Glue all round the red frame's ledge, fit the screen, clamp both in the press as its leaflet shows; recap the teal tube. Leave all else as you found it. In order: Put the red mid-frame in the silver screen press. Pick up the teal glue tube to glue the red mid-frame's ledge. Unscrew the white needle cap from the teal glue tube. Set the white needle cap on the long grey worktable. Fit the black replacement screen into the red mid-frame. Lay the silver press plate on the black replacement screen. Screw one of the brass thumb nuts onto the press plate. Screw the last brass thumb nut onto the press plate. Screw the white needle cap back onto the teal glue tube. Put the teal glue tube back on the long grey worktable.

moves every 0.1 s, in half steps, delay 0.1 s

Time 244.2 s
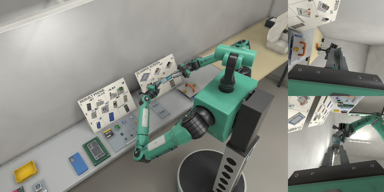C545 R527774571414502450548535420019e664746605 L503773558553494584495400496010e469803422

R501500497596498556500
R501498497596498556500
R501498497596496556500
R501498497594496557500
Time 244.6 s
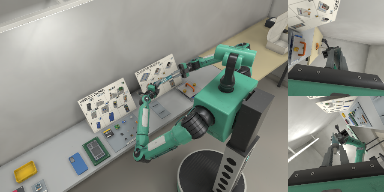C545 R527774571413503450520593470019e665752603 L502773558553494584495400497010e469803422

R501498497594498557500e503526494
R501498497588498554500
R501498497555498533500
R501498497520500512500
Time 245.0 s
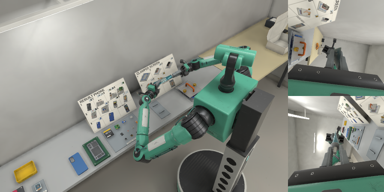C545 R527774571414502450481591537019e667757601 L502773558553494584495400496010e469803422

hold
hold
R501498497500500500493
hold
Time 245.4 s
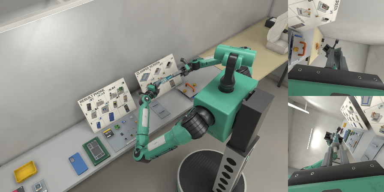C545 R527773571414502450476586545019e667758601 L502773558553494584495400496010e469803422

R501500497500500500496
hold
R499498498500500500497
R499498498
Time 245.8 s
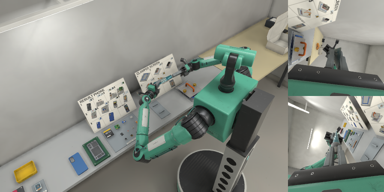C545 R528774571414502450476586545010e667758601 L502773558553495585495400497010e469802422

R501498497500500500497
R501500497500500500497
R501500497500500500497
R501498497496500497497
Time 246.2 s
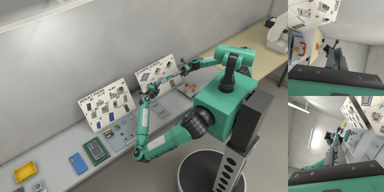C545 R527773571414502450476586545010e667759601 L502773558553495585495400497010e469802422

R501498497474502482497
R501498497450502468497
R499498498438502464497
R499500498437502462497
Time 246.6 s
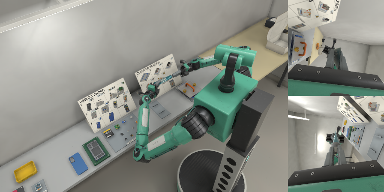C545 R528773571414502450490597522010e667757601 L502773558553495585495400497010e469802422

R501500497437502462497
R501498497437502462497
R501498497437502462497
R499500498437502462500
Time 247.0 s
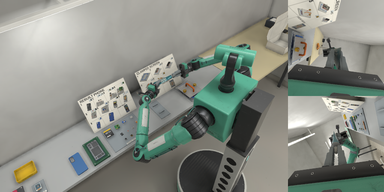C545 R527773571414502450517595475010e666753603 L502773558553495585496400497010e469802422

R499500498437502462500e489474509
R499500498437502462500
R499498498437502462500
R501500497439502461500
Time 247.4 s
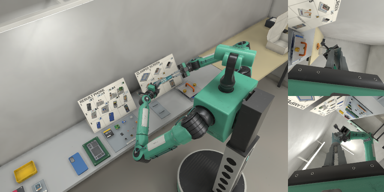C545 R527773571414502449540565435010e664748604 L502773558553495585496400497010e468802422

R501500497439502461500
R500500496437504462500
R500500496437504462500
R501498497521498513500 L501498497500500500500
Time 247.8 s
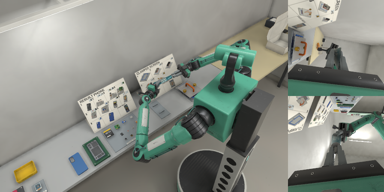C545 R527773571413502450549516415010e663745605 L502773558554496584495400498010e468802422

R501498497548496528500
hold
R501496497500500500497
R501496497500500500497
R501496497501500502520
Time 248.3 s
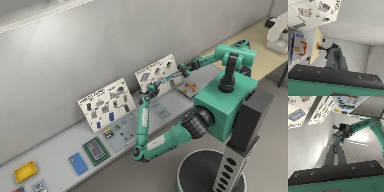C545 R527773571414502449548533419010e663746605 L503773558553496584495400498010e468802422

R501498497
hold
hold
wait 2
R515498506
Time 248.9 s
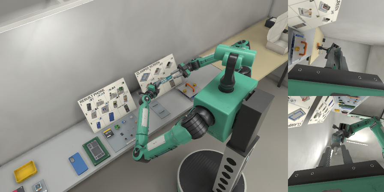C545 R527773571414502449548534419030e664746604 L502773558553496584495400498010e468801422

R528496514502500499503
R540494519503496496500
R541492516506488494511
R529488507518472487500
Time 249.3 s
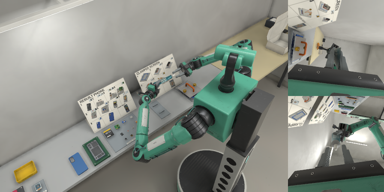C545 R533773574414503449549534420033e668744603 L503773558553496584495400498010e468801422

R516482496530456481512e460438518 Le502502503
R509480491536448478500e435432523
R508482489537448477500
R509482491538448481500
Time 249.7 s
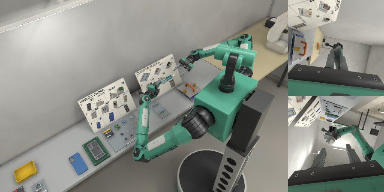C545 R537770575433523429573539444056e663732605 L502773558553496584495400498010e468802422

R507482492540448485500
R505484493541448491500
R503484494540448494500
R501486493540448498500 L501498497
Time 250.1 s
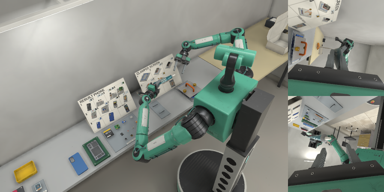C545 R539767574463549421590539482056e648721608 L503773558553496584495400498010e468802422

R499486494542448502500e425450496
R497488495541450507500e434454493
R495490496540450510500e442458491
R493492495537450513500e448464490
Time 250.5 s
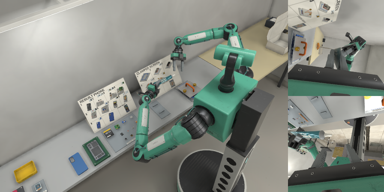C545 R538764573494575434586537534056e633710608 L502773558553496584495400498010e468801422

R488492495538448518500
R485492494535448522500
R484492495533450525500
R481494495529450527500
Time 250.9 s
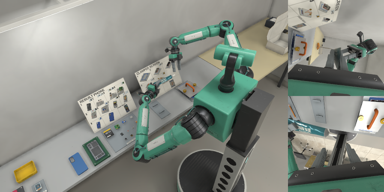C545 R536763572505590457561531573056e625703605 L502773558553496584495400498010e468801422

R477496492528450530500
R474496490525450532500e491492496
R471496489520450535500e499498498
R469498485517448539500
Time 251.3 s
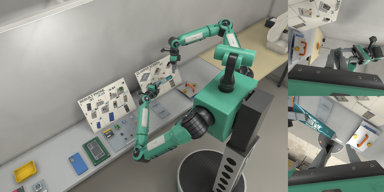C545 R531762572499597476528523593056e622701604 L502773558553496584495400498010e468801422

R468500484513450539500
R467500482509450541500
R465500478506450540500
R469500478503454537500
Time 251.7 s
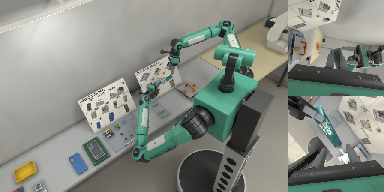C545 R523762568476596483481512597056e624704606 L502773558553496584495400498010e468802422

R472500479501458534500
R480500484500470525500e507526508
R488498491500482516500
R494498494
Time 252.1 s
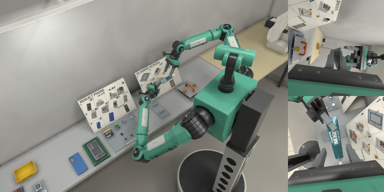C545 R517763565460588475451502587056e627712608 L502773558553496584495400498010e468801422

R500498496499498503500
hold
hold
R503512498
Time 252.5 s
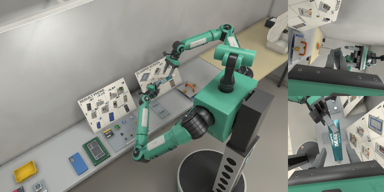C545 R516762564458587474447500585056e627712608 L502773558553496584495400498010e468801422

R504526500
R505536502
R505538502
R506538499
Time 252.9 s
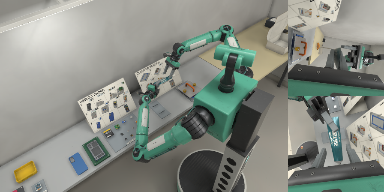C545 R516766564458587474448500585056e628715609 L502773558553496584495400498010e468801422

R503534498
R502528499
R502522499
R501512497
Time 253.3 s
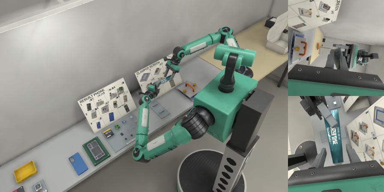C545 R517775565458587474448500585056e628719609 L502773558553496584495400498010e468801422

hold
hold
R502498499
R502498499500500500493
hold
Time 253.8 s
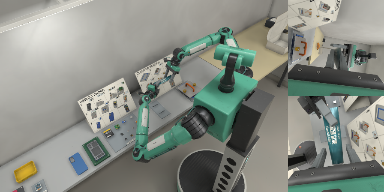C545 R517777565458587474448500585056e627719609 L502773558553496584495400498010e468801422

hold
R501498497500500500493
hold
R502498499500500500493
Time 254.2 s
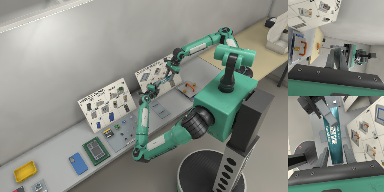C545 R517777565458587474448500585042e627719609 L502773558553496584495400498010e468801422

hold
R501498497500500500493
R501498497
hold
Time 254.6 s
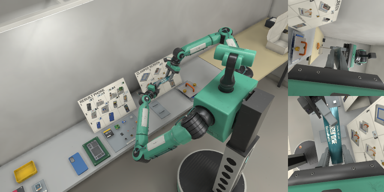C545 R517777565458587474448500585034e627719609 L502773558554496584495400498010e468801422

hold
R501498497500500500493
R501498497500500500504
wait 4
L502498499501500502530
hold
hold
hold
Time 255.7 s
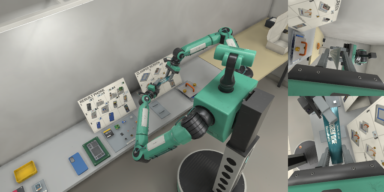C545 R517777565458587474447500585033e627719609 L502773558554496584496400498040e468801422

hold
hold
R516498507e513496499
R533498518
R553496530
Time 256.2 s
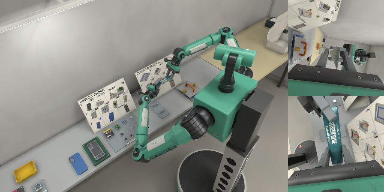C545 R518777565458587474447500585033e628719609 L502773558554496584496400498040e468802422

R567496538
R573496544
R573498548
R568502560502504499500e577510486
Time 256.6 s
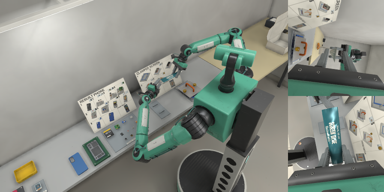C545 R533777574457587473448500585033e644722609 L503773558554496584496400498040e468802422

R563504572503510496500
R561508580503512496500
R562514587501514497500
R562520587501514497500
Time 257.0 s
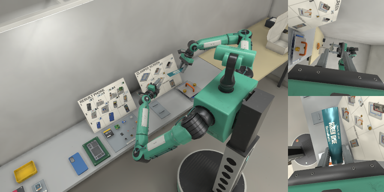C545 R545778588457587477452500588033e661725605 L502773558554496584496400498040e468802422

R561526588503514496500
R559532584503514496500e543512483
R558538582503514496500e537510484
R557542581503512498500e529510486
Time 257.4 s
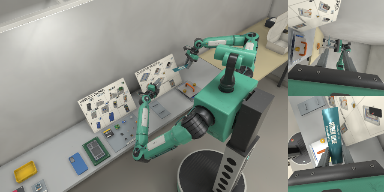C545 R560785610457589482463501593033e673729601 L502773558554496584496400498040e468802422

R556548579502512499500
R555552577501512497500
R556556574501512497500
R552558572503512496500
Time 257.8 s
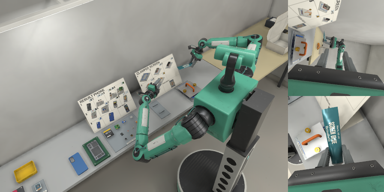C545 R572796627457589487471501596033e679732598 L503773558554496584496400498040e468802422

R550562568503512498500
R549566567502512499500
R550568568501510497500
R548570565501510497500
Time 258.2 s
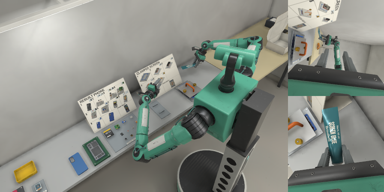C545 R583811643457590491480500598033e681735597 L503773558553496584496400498040e468802422

R542570559501510497500e476508514
R532566544502508499500
R520556528
R510548510502502499500
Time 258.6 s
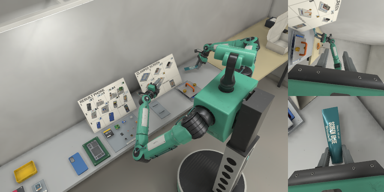C545 R591826655458591494486500599033e677738599 L502773558553496584496400498040e468801422

R503534501
R500516496
hold
R501496497
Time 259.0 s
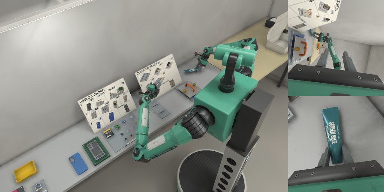C545 R592833656458591494486500599033e674740601 L503773558554496584496400498040e468802422

hold
hold
R498500497
R498502497
R500504496
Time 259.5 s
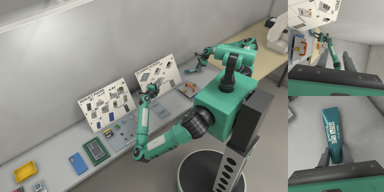C545 R592833656458591494486500599033e674740601 L503773558554496584496400498040e468802422

R501504497
R501504497
R501504497
R501504497
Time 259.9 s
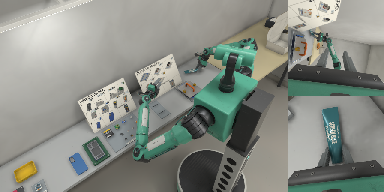C545 R592835656458591494486500599033e673741601 L503773558554496584496400498040e468802422

R501504497
R501496497
hold
R499496498
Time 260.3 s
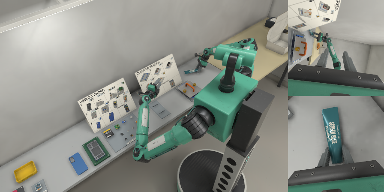C545 R592836656458591494486500599033e673741601 L503773558554496584496400498040e468802422

hold
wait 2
R501496497500500500523
hold
hold
